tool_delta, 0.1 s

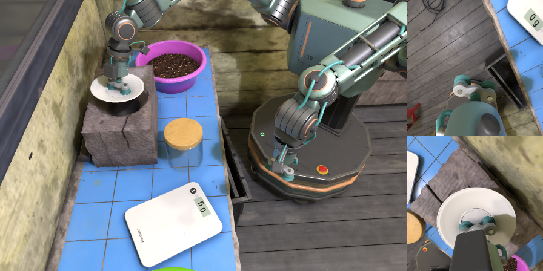R -252 584 686, -20 94 -28, -89 -5 45, 0. L 192 643 449, 0 100 0, -75 0 66, 40. Camera 1322, 0 75 66, 100 0 0

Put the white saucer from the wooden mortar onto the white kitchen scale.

R502500496500501499500 L500500500
